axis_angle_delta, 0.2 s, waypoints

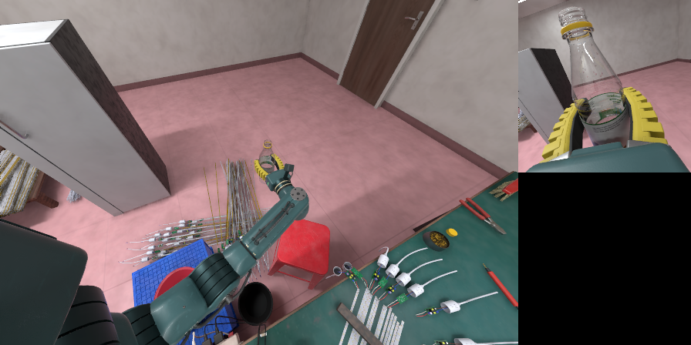R 148 535 967, -55 84 -1, 84 55 0, 54. Base. Head 98 52. Camera 190 74 1478, -8 61 -79, 99 13 0

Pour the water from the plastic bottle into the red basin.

position: 0.0 0.1 0.1; rotation: -0.21 -0.98 -0.05 0.1; gripper: 4.4
base: 4.1 2.7 -5.1
